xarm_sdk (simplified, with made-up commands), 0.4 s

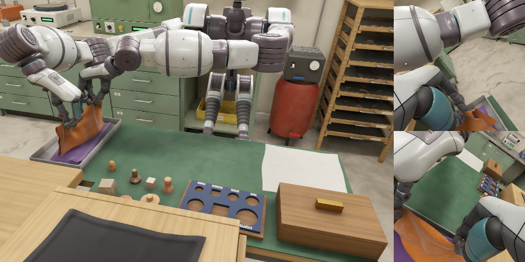R 814 -477 133, -2 -14 -99, 7 99 -14, 0, tips 20 55 151, 29 68 154, 6 65 152. L 661 -466 131, 0 -22 -98, 7 97 -22, 0, tips 21 -54 151, 33 -68 153, 6 -68 153. Camera 1501 22 576, -84 -11 -53, -15 99 3
right.set_servo_cartesian([813.5, -476.8, 133.0, -171.7, -0.5, 175.7])
right.set_gripper_position(0)
right.move_thumb(20.0, 55.3, 150.9)
right.move_index(28.7, 68.2, 154.3)
right.move_middle(5.9, 64.5, 152.3)
left.set_servo_cartesian([660.5, -465.6, 131.3, -167.2, 0.8, 175.8])
left.set_gripper_position(0)
left.move_thumb(20.6, -53.6, 150.6)
left.move_index(32.6, -68.2, 153.2)
left.move_middle(5.9, -67.8, 153.3)

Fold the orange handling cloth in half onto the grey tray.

right.set_servo_cartesian([811.0, -473.2, 165.9, -171.7, -0.6, 175.7])
right.set_gripper_position(2)
right.move_thumb(25.8, 84.4, 136.2)
right.move_index(28.9, 44.9, 143.6)
right.move_middle(6.8, 56.5, 148.9)
left.set_servo_cartesian([657.5, -462.2, 165.0, -168.4, 0.6, 175.8])
left.move_thumb(25.6, -82.3, 136.5)
left.move_index(29.1, -49.4, 144.6)
left.move_middle(6.6, -57.8, 148.3)
